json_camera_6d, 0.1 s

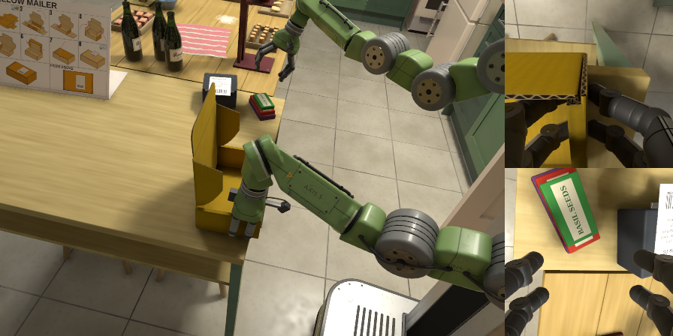R 61 -342 1251, -45 67 58, -89 -33 -31, 78, tips 18 -47 147, 18 47 147, -18 46 147, -18 -47 147. L -29 153 883, -21 69 69, -16 67 -72, 4, tips 18 3 146, 18 -16 146, -18 -15 146, -18 5 144. Base. Camera 1538, 9 -71 -70
{"right": {"position": [0.061, -0.342, 1.251], "rotation": [0.020, 0.663, -0.749, -0.891, -0.327, -0.314], "gripper": 0.078, "thumb": [0.018, -0.047, 0.147], "index": [0.018, 0.047, 0.147], "middle": [-0.018, 0.046, 0.147], "ring": [-0.018, -0.047, 0.147]}, "left": {"position": [-0.029, 0.153, 0.883], "rotation": [0.965, 0.262, 0.025, -0.164, 0.674, -0.720], "gripper": 0.004, "thumb": [0.018, 0.003, 0.146], "index": [0.018, -0.016, 0.146], "middle": [-0.018, -0.015, 0.146], "ring": [-0.018, 0.005, 0.144]}, "base": [0.000, 0.000, 0.000]}

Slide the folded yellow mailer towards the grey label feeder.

{"right": {"position": [0.062, -0.342, 1.250], "rotation": [0.020, 0.663, -0.749, -0.891, -0.328, -0.314], "gripper": 0.078, "thumb": [0.018, -0.047, 0.147], "index": [0.018, 0.046, 0.147], "middle": [-0.018, 0.047, 0.146], "ring": [-0.018, -0.046, 0.147]}, "left": {"position": [-0.028, 0.153, 0.882], "rotation": [0.965, 0.262, 0.027, -0.163, 0.674, -0.720], "gripper": 0.000, "thumb": [0.018, -0.012, 0.138], "index": [0.018, 0.006, 0.136], "middle": [-0.018, 0.006, 0.136], "ring": [-0.018, -0.013, 0.135]}, "base": [0.006, -0.001, -0.002]}
